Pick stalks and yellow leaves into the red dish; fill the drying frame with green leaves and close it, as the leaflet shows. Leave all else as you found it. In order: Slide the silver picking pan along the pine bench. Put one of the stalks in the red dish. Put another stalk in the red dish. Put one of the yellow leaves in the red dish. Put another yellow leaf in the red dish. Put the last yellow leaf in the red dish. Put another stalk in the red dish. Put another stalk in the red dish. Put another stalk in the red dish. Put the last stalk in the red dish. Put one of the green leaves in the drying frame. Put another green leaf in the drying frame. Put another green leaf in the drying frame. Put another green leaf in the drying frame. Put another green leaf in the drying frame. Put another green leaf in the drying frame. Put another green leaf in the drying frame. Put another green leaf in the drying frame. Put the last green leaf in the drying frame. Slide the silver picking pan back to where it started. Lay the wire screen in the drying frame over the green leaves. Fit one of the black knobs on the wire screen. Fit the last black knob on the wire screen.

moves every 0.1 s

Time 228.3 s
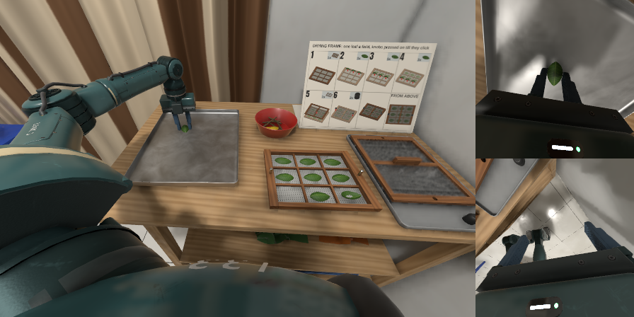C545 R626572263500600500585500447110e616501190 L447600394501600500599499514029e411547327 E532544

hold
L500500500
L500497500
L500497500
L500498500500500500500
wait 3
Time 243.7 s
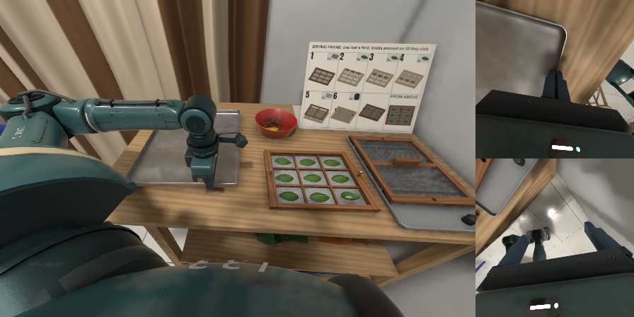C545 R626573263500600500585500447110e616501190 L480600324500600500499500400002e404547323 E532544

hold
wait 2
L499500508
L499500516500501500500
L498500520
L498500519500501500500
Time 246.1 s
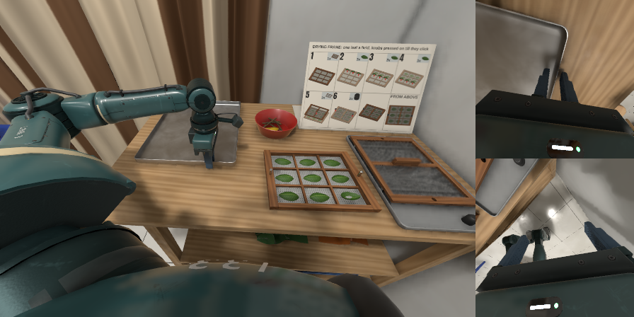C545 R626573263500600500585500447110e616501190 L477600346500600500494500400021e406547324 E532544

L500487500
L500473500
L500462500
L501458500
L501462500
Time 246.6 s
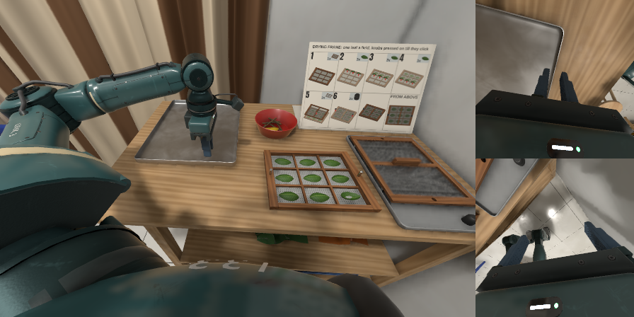C545 R626573263500600500585500447110e616501190 L477585346500600500494500400021e407544325 E532544

L500471500
L500484500
hold
hold
hold
B500500503
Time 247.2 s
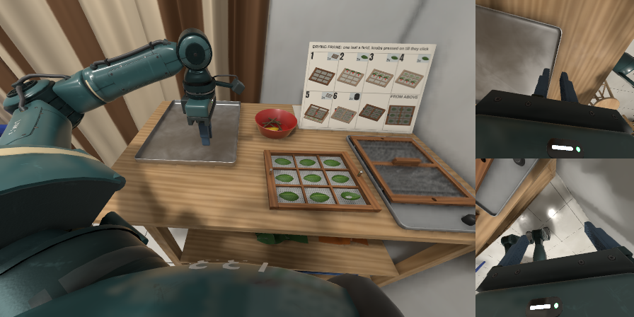C545 R626573263500600500585500447110e616501190 L478577346500600500494500400021e408543326 E532544

B499501510
B499503522
B498505534
L499500501 B497506544
B496507553
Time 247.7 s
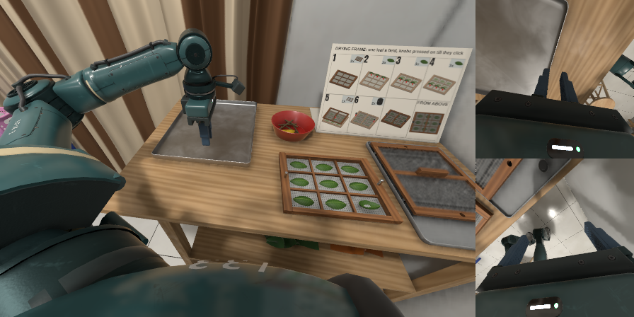C545 R626573263500600500585500447110e616501190 L477577346500600500494500400021e408543326 E532544

B496508561
B496509568
B495509573
B495510577
B495510579
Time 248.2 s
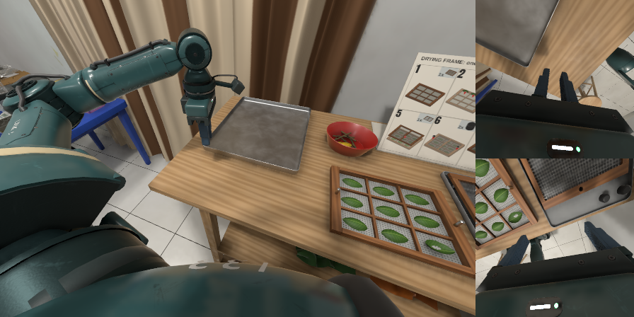C545 R626573263500600500585500447110e616501194 L477577346500600500494500400021e404543323 E532544

B495510578
B495510576
B495509572
B495508566
B496507560
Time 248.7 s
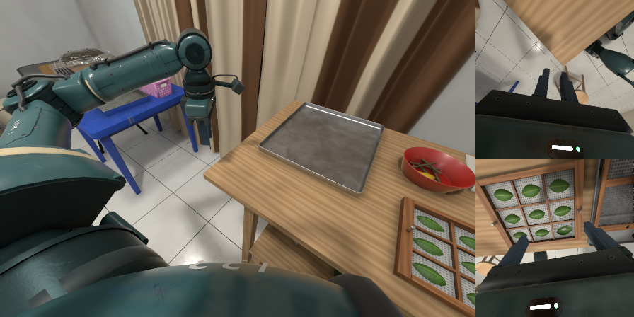C545 R626573263500600500585499447110e616501190 L477577346500600500494500400021e408543326 E532544

B497507550
B498506540
B498504530
B499502519
B499501508
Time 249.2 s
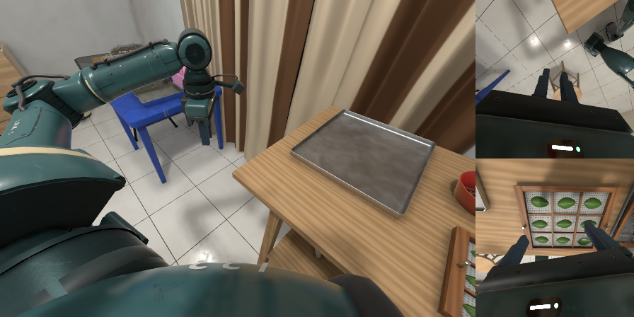C545 R626573263501600500585499447110e616501190 L477577346500600500494500400021e408543326 E532544

hold
hold
hold
hold
hold
E494500
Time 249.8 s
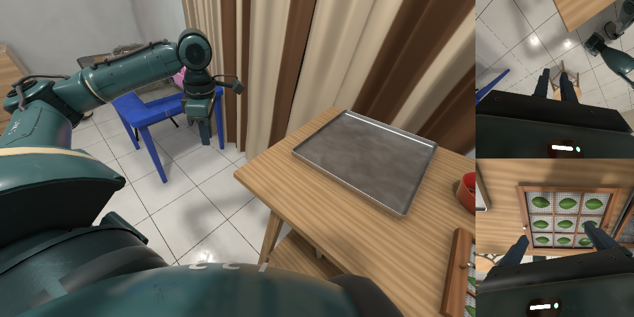C545 R626573263500600500585500447110e616501190 L477577346500600500494500400021e408543326 E532544

E476499
E448499
E416498
E386497
E363497
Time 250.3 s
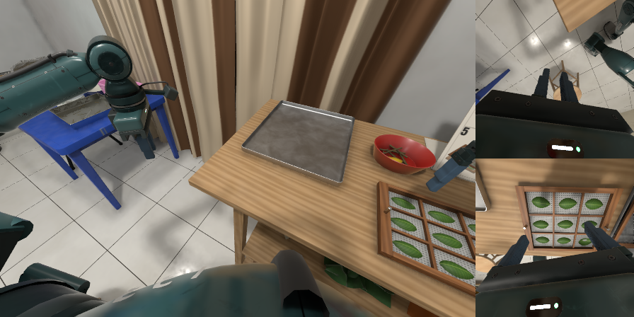C544 R604573308500600500598500482110e621501236 L435577330500600500531500405021e378543285 E510543

E347496
E339496
E340496
E352497
E370497
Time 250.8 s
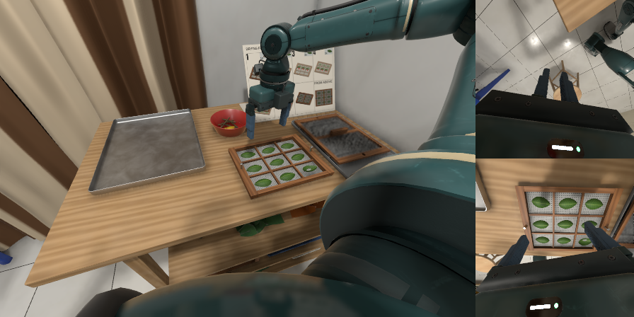C543 R510573360500600500579500561110e574501324 L380578249500600500592500460021e375543177 E462542

E396498
E428498
hold
hold
hold
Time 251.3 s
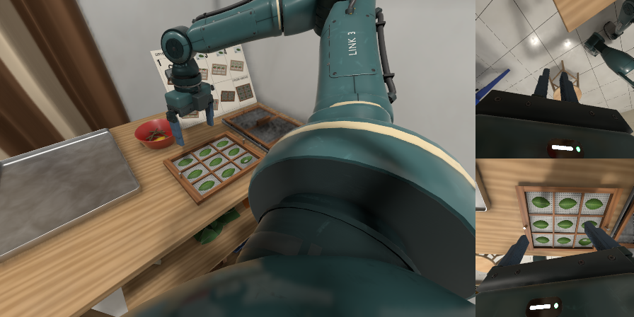C543 R468574356500600500556500583110e540502343 L379578211500600500600500490021e396543141 E444542

hold
hold
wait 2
R510503510500496500460
R520506520500491500460
R529508529500486500460
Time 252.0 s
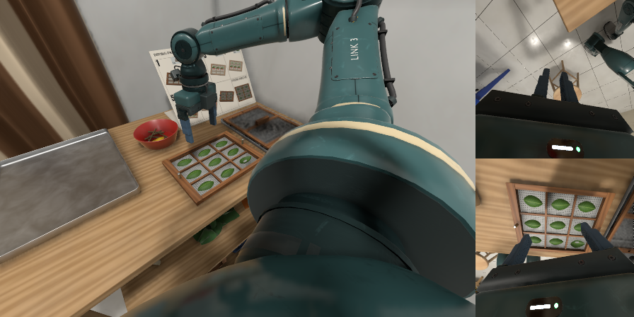C543 R473575362500600500548500587093e544505344 L379578211500600500600500491021e397543140 E444542

R533509534500481500460
R535510536500477500460
R537511537500474500460
R537511537500472499465
R536510537500470499500
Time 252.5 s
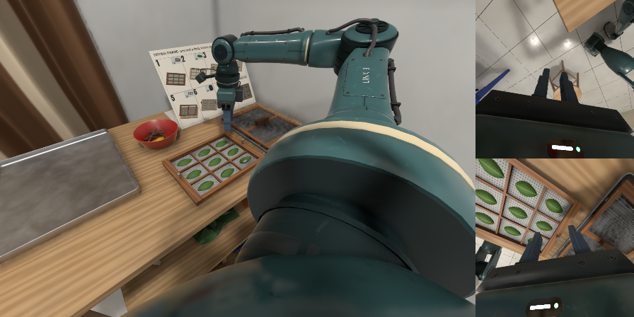C543 R491580380500600500510500600053e558520345 L379578211500600500600500491021e397543140 E444542

R536510537501470500500
R537510537501471500500
R537510538501472499500
R536510538501473499500
R536510537500476500500
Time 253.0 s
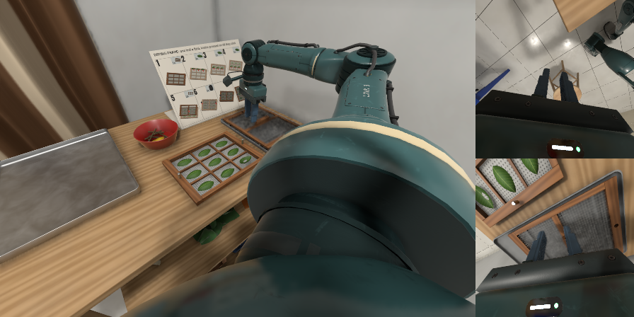C543 R513586402500600499454500589036e562530345 L379578211500600500600500491021e397543140 E444542

R535509536500479500500
R529507530501484499500
R523505524501489499500
R512502513501495500500
hold
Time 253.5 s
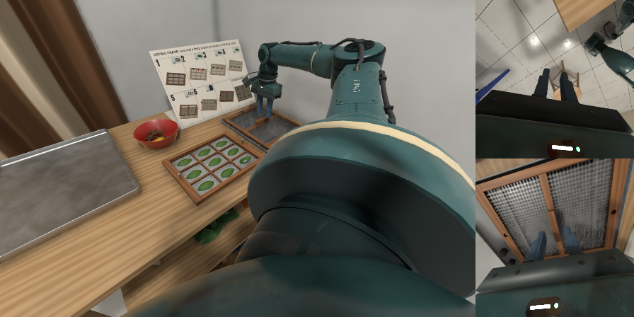C543 R524589413500600499436500577036e558528347 L379578211500600500600500491021e397543140 E444542

R500500501
hold
hold
R497505500500500499500
R496511500
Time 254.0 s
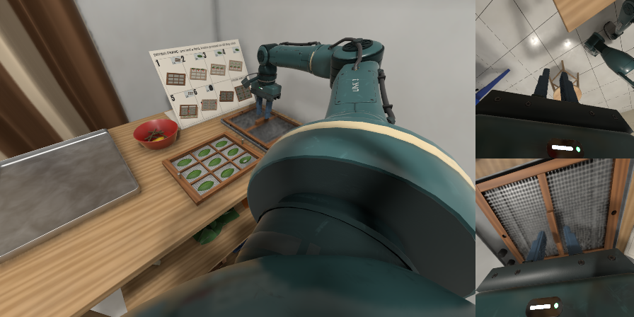C543 R524590414501600500436500577036e558527347 L379578211500600500600500491021e397543140 E444542

R497514500
R499515500
R500512500
R500507499
R500503500
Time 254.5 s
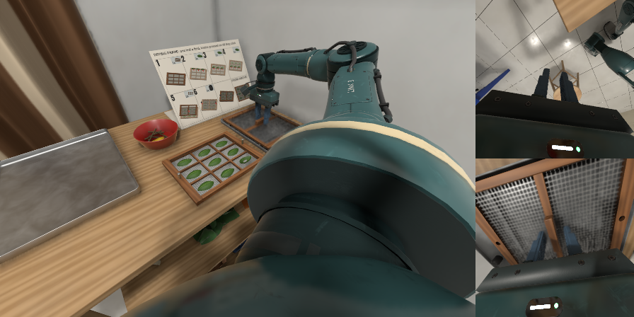C543 R523596413501600500436501577036e557528348 L379578211500600500600500491021e397543140 E444542

R500501500
hold
R500500500500500500464
hold
hold
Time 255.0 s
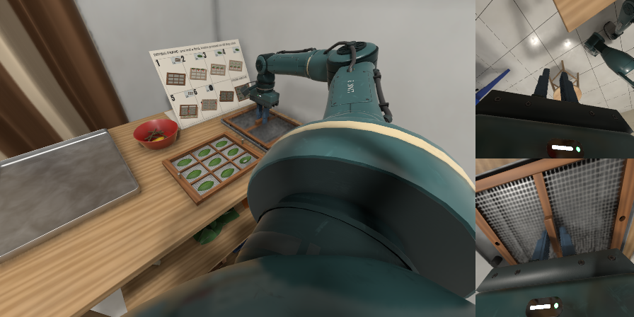C543 R523596414501600500436501577017e557529348 L379578211500600500600500491021e397543140 E444542

hold
hold
hold
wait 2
R499485498500502500500
R495472494500506500500
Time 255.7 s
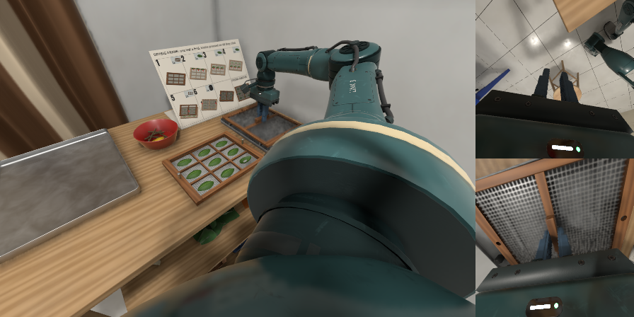C543 R523592413501600500438500578013e557528347 L379578211500600500600500491021e397543140 E444542

R484472480500514500500
R474481466500522499500
R470490462500527500500
R471497462499529500500
R473500463499529500500
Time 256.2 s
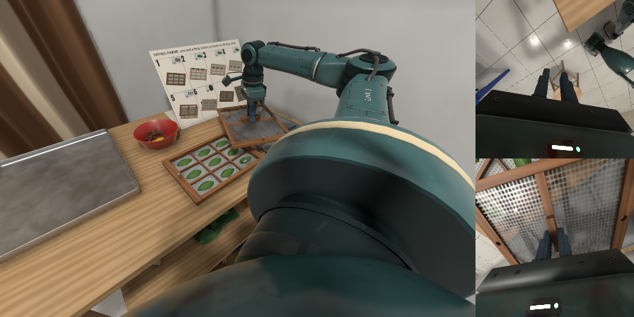C543 R509586395501600500478500598013e564533345 L379578211500600500600500491021e397543140 E444542

R474500465500529500500
R475500467500529501500
R476500467499530501500
R475499467499530500500
R474500466500530500500
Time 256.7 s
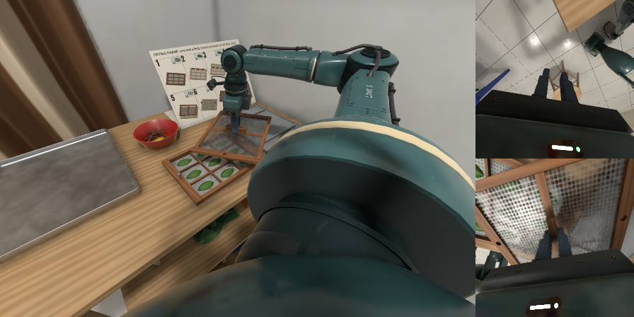C543 R496585378501600500533499594013e563530345 L379578211500600500600500491021e397543140 E444542

R473500464500530500500
R473500464499528501500
R474500466499524501500
R476499469500519501500
R480499475500514500500
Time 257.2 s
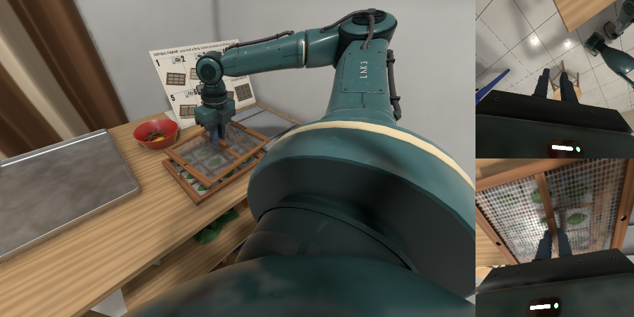C543 R482585360501600501570499571013e555517345 L379578211500600500600500491021e397543140 E444542

R485500481499510500500
R492500490
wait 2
R500500500
hold
R500502500
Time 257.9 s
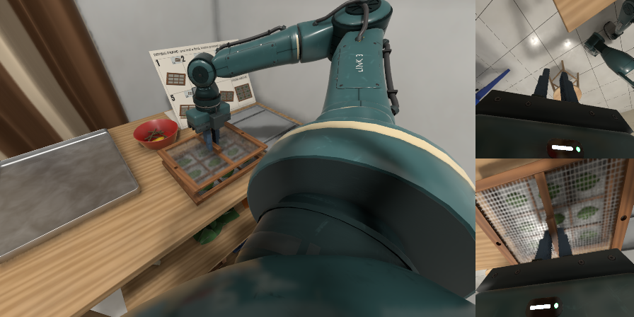C543 R479586356500600500575500567013e551513345 L379578211500600500600500491021e397543140 E444542

R500504501
R501505502500500501500
R501505502
R500505501
R500505500
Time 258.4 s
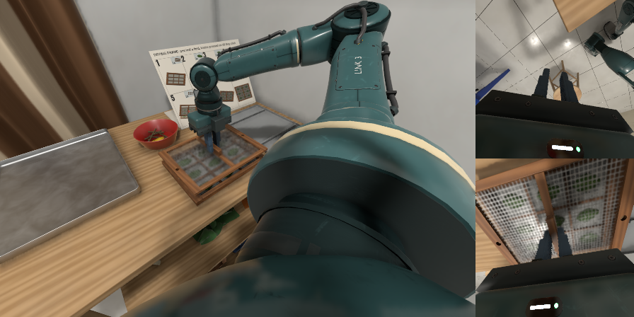C543 R479588357499600500575501567013e551514346 L379578211500600500600500491021e397543140 E444542

R500504500
R500504500
R500505500
R500506500
R500506500
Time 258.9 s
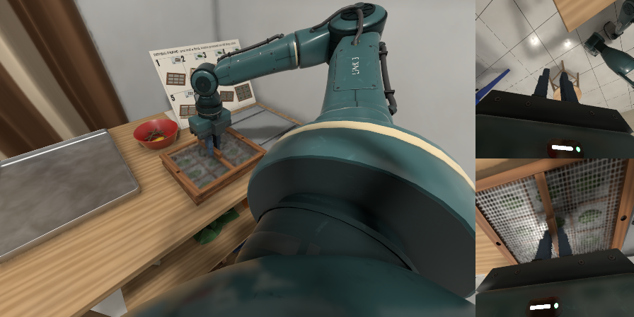C543 R479591357499600500575501567013e551515346 L379578211500600500600500491021e397543140 E444542

R500505500
R500505500
R500505500
R500505500
R500505500
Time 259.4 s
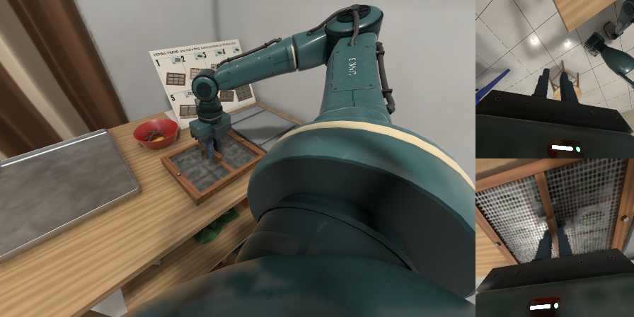C543 R479594357499600500575501567013e550515347 L379578211500600500600500491021e397543140 E444542

R500504500
R500503500
hold
hold
R500502500500501501521
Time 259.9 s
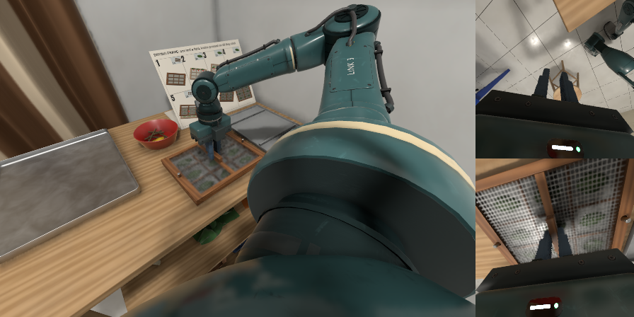C543 R479595357500600500575500567013e549515347 L379578211500600500600500491021e397543141 E444542

hold
hold
hold
hold
hold
R501497500
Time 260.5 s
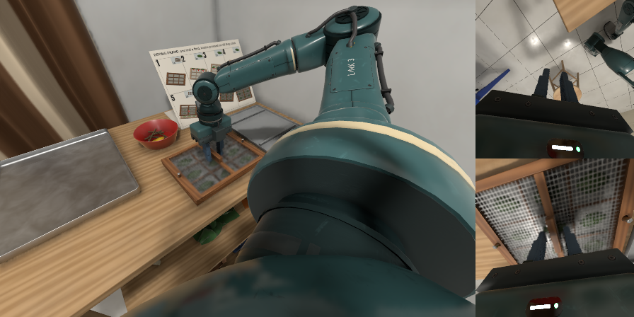C543 R479596357499600500575501566034e550516347 L379578211500600500600500491021e397543140 E444542

R504487501
R509479504
R517483507
R523493510e528529496
R526498511e527554498
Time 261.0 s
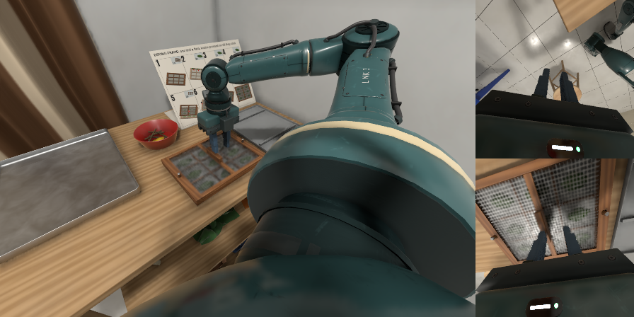C543 R485589359499600500575501566034e560523345 L379578211500600500600500491021e397543141 E444542

R524499510500499499500e523578498
R522500509e508587495
R523501510e503567491
R524501510501501499500e506541488
R527501510e508524488
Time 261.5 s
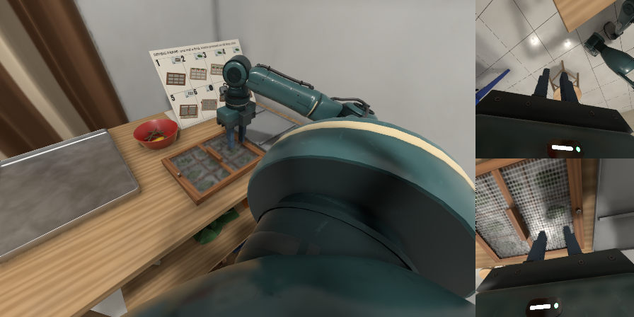C543 R499589365499600500575501566034e566559341 L379578211500600500600500491021e397543140 E444542

R536501514500501499500e513517485
R546501519500501499500e520512481
R551501520500501499500e521508480
R551501520500501499500e520504481
R550501521e519501482
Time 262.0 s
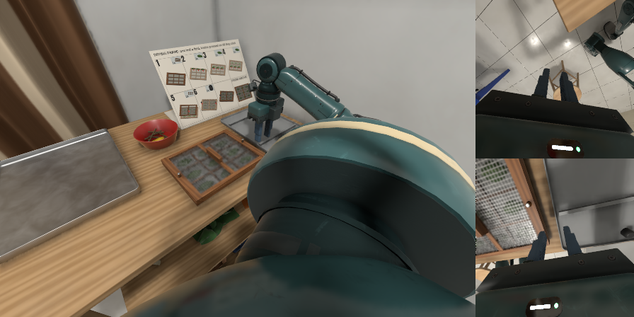C543 R522589374499600499576501565034e576566331 L379578211500600500600500491021e397543140 E444542

R550501521501501499500e517498484
R551500521e517491486
R551500520500501498500e513493489
R550500521e508497492
R547501520501501499500e505498495
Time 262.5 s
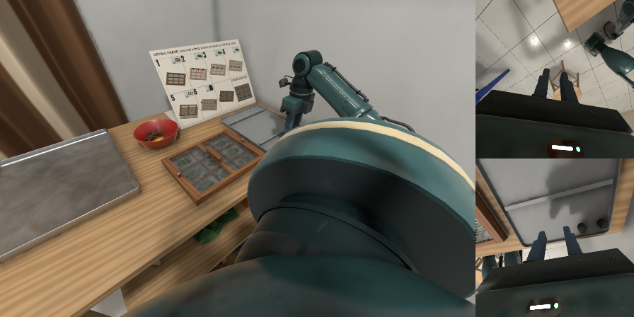C543 R549589385500600499577501564034e583564325 L379578211500600500600500491021e397543140 E444542

R541501517
R532500513
R517500508
R506500503
hold
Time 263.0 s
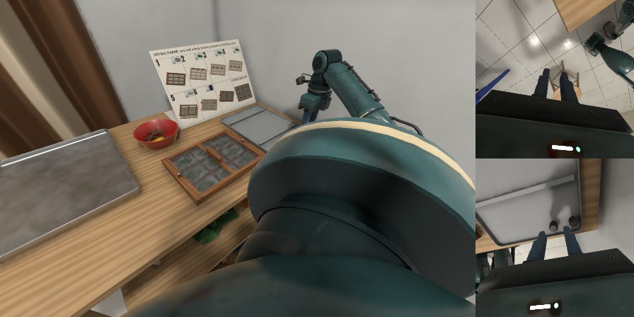C543 R562589390500600500577500564034e584563324 L379578211500600500600500491021e397543140 E444542

hold
R498512499
R497523498
R498523499
R500517500
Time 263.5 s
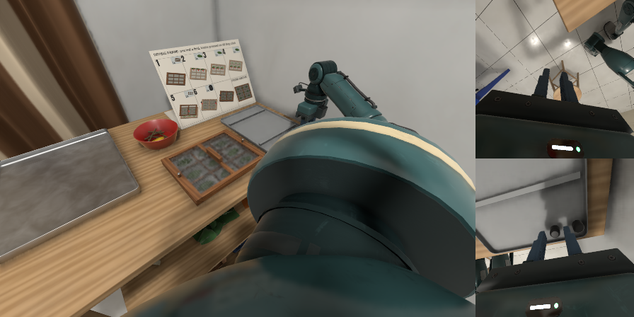C543 R561597390500600500577500564034e584565322 L379578211500600500600500491021e397543140 E444542

R500511500
R500507500
hold
R500501500
R500500500500500500466
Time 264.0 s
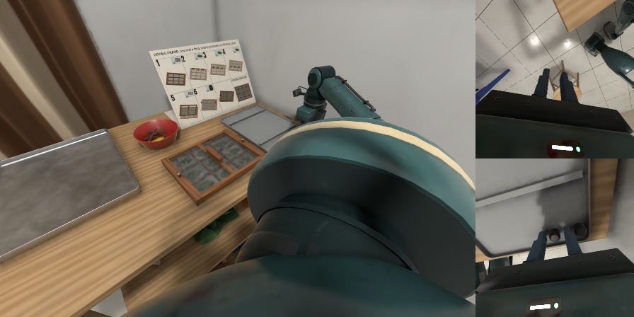C543 R561600390500600500577500564034e585566321 L379578211500600500600500491021e397543140 E444542

hold
hold
hold
hold
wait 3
R499486499
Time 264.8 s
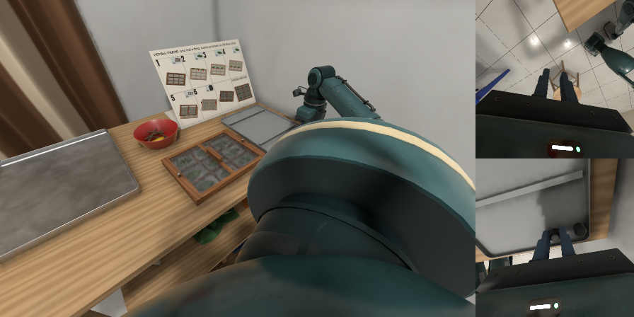C543 R561600390500600500577500564020e585566321 L379578211500600500600500491021e397543140 E444542

R496471498
R484464492e498489508
R471466486e501483507
R461476480e501484506
R455487477e499492505
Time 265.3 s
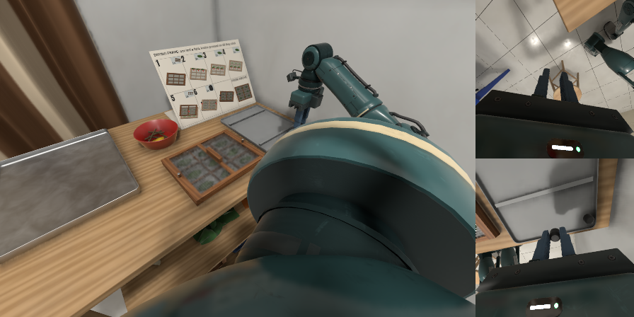C543 R550584384501600501577499564020e584560324 L379578211500600500600500491021e397544140 E444542

R452495476499500501500e495495508
R451499476e494493510
R451501475
R451501475
R451500476
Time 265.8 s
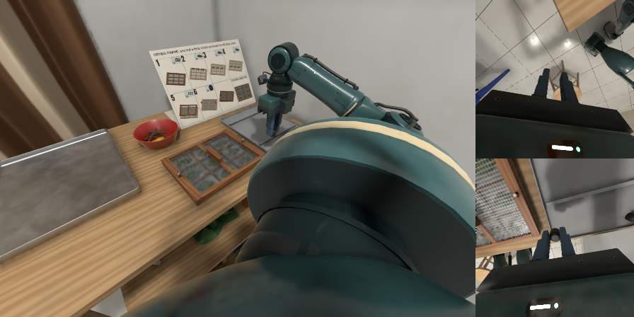C543 R524583371501600500577499564020e581556330 L379578211500600500600500491021e397543140 E444542

R451500476
R451500475
R451501475
R450501475
R451500476
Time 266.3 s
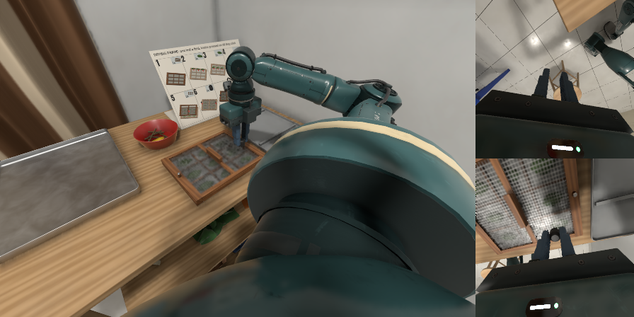C543 R498583358501600500577499564020e569544342 L379578211500600500600500491021e397543140 E444542

R450500476
R451501476
R451501476e454460514
R451500476e450461510
R453499478e450462504
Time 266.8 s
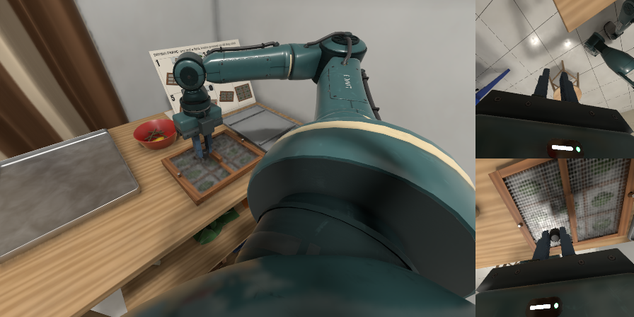C543 R472583345501600500577499564020e546524350 L379578211500600500600500491021e397544140 E444542

R457500479e452468500
R465500484e461479498
R473501488e471489499
R485500494
hold
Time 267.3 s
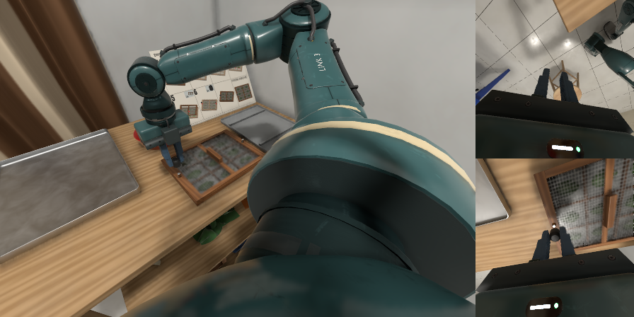C543 R455583337500600500577500564020e528513350 L379578211500600500600500491021e397544140 E444542

R499500500
hold
R500502500
R501509499e497496498
R501517499e495495498
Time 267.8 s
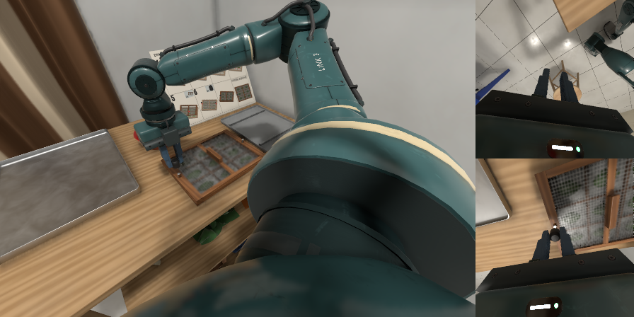C543 R455584337500600500577500564020e528513350 L379578211500600500600500491021e397544140 E444542

R500517499
R500513499
R500509500
R500507500
R500507500
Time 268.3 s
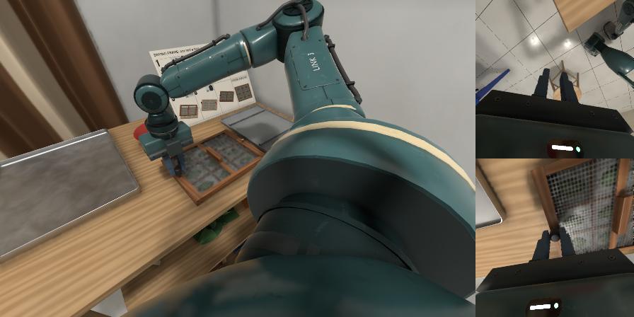C543 R455592336500600500577500564020e526513350 L379578211500600500600500491021e397544140 E444542

R500508500e497498499
R500508500e495495498
R500506500e495495498
R501507500e496498499
R501510500
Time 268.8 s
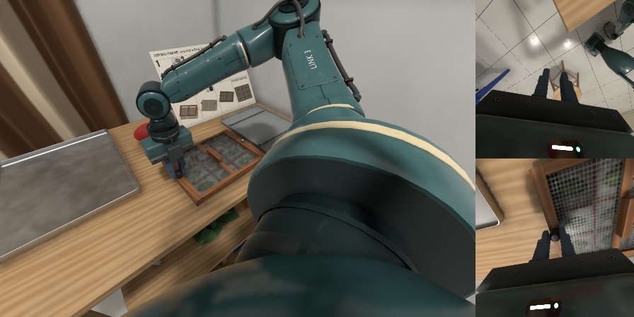C543 R455594337500600500577500564020e524511350 L379578211500600500600500491021e397544141 E444542

hold
hold
R501506499
R501503499
R501500499
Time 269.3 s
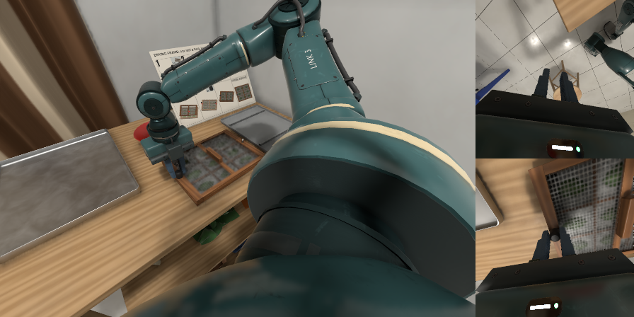C543 R455594337500600501577500564020e524511349 L379578211500600500600500491021e397544140 E444542

R500498499
hold
R500497500
hold
hold
R500499500500501500512
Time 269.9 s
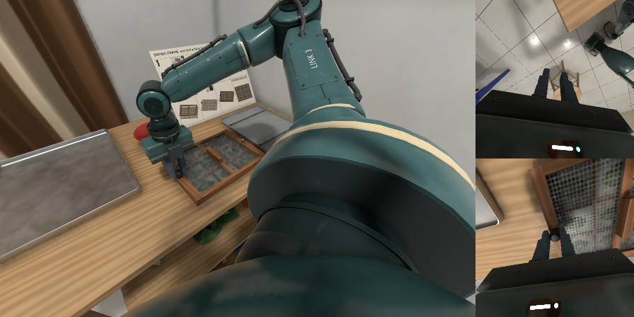C543 R455594336500600500577500564020e524511349 L379578211500600500600500491021e397543140 E444542

R501498501
R506490503
R514484507
R529487515
R541495522
